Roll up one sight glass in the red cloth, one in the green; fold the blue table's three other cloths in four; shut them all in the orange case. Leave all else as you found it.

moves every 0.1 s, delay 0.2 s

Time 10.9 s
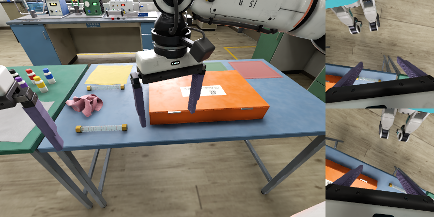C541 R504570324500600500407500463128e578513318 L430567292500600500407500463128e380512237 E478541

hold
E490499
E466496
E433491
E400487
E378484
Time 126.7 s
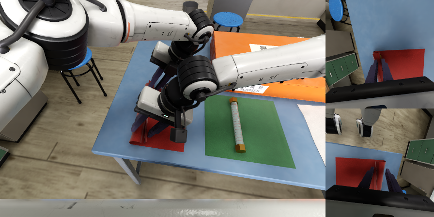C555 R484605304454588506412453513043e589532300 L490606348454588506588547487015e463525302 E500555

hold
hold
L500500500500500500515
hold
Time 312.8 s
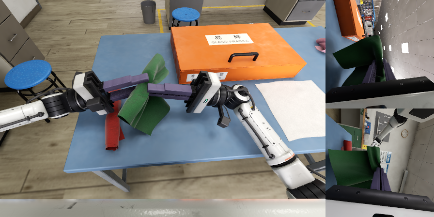C555 R490572318403478492522403502002e587599257 L492573326597483517483401499024e376559264 E500555

hold
hold
hold
hold
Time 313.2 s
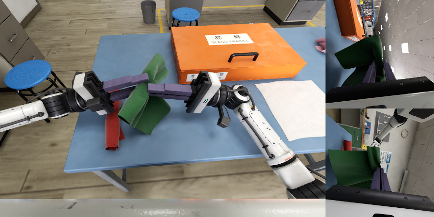C555 R490572318403478492522403502002e587599257 L492573326597483517483401499024e376559264 E500555

hold
hold
hold
hold
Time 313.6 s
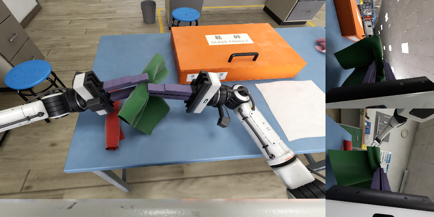C555 R490572318403478492522403502002e587599257 L492573326597483517483401499024e376559264 E500555

hold
R499501500500500500524
hold
hold
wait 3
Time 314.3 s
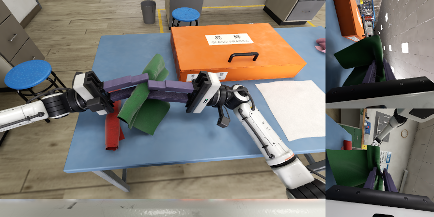C555 R490572318403478491522403502026e587599257 L492573326597483517483401499024e376559264 E500555

hold
hold
R501500500500500499500
R502500500500500498503 L500499500
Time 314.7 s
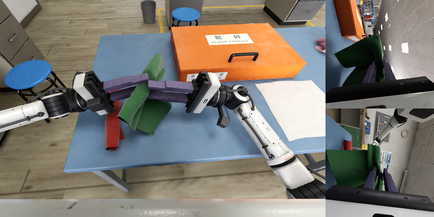C555 R490573318403478492522403502026e586599257 L492573326597483517483401499024e376559264 E500555

R505500501500500497500
R507501501500500497504
R510501501500500496500
R511501501501500495505
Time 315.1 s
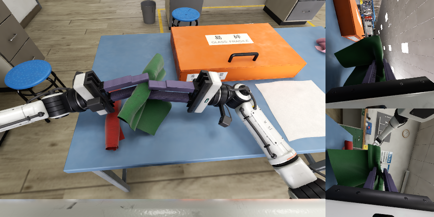C555 R491573318402480491520402502026e588598257 L492573326597483517483401499024e376559264 E500555

R512500500501500494500
R513499500500500493505
R515499501500500493500
R516498501501500493504
